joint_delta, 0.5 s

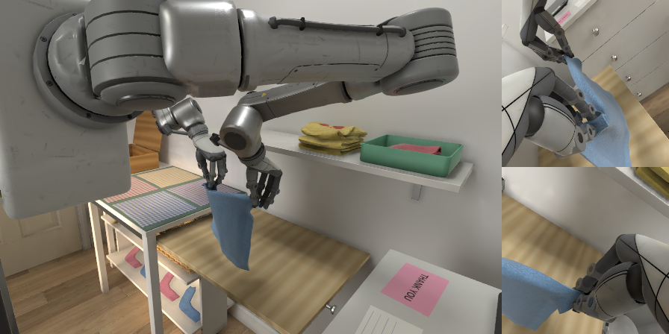R joints 84 51 -92 133 -137 77 -69, 460 -94 993, -3 9 -100, 100 0 -3, 0, tips 17 42 135, 26 55 136, 10 56 137, -11 51 132. L joints 99 60 -134 130 20 -5 50, 462 108 994, 6 0 -100, -4 100 0, 0, tips 19 -50 131, 28 -62 136, 6 -60 135, -11 -54 131. Torso joints 817. Base. Camera -69 -563 1299, 70 66 -29, 69 -72 2

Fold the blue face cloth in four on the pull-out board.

R498495498503497508504500t506543477i492474487m496485492r500500500 L480500509502491489496501t503472484i492523489m499512494r500500500 B500500500
